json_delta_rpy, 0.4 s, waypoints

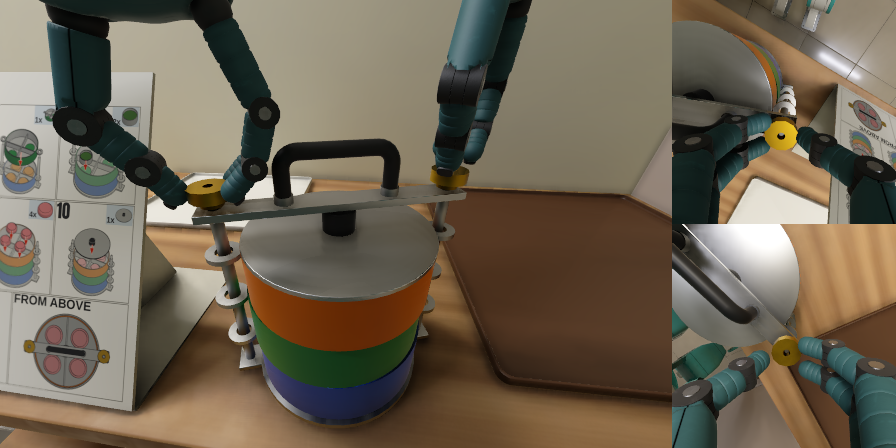R 402 -93 210, -1 4 -100, 86 -50 -3, 24, tips 0 -21 146, 12 20 146, -12 20 146. L 371 86 196, 1 -4 -100, -30 95 -5, 20, tips 0 18 145, 12 -19 146, -12 -19 146. Base. Head -1 30. Camera 199 -1 261, 87 -1 -50, -1 -100 0

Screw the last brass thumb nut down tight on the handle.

{"right": {"position": {"x": -0.5, "y": -1.4, "z": -0.4}, "rotation": {"roll": -0.1, "pitch": -2.5, "yaw": 51.5}, "grip": 0.20, "thumb": {"thumb_x": 0.0, "thumb_y": -0.1, "thumb_z": 0.0}, "index": {"index_x": 0.0, "index_y": -0.4, "index_z": -0.1}, "middle": {"middle_x": 0.0, "middle_y": 1.1, "middle_z": 0.4}}, "left": {"position": {"x": -1.7, "y": -0.9, "z": 11.7}, "rotation": {"roll": -0.2, "pitch": 2.4, "yaw": 39.8}, "grip": 0.19, "thumb": {"thumb_x": 0.0, "thumb_y": 2.0, "thumb_z": 0.0}, "index": {"index_x": 0.0, "index_y": -1.1, "index_z": 0.1}, "middle": {"middle_x": 0.0, "middle_y": -1.0, "middle_z": 0.0}}}
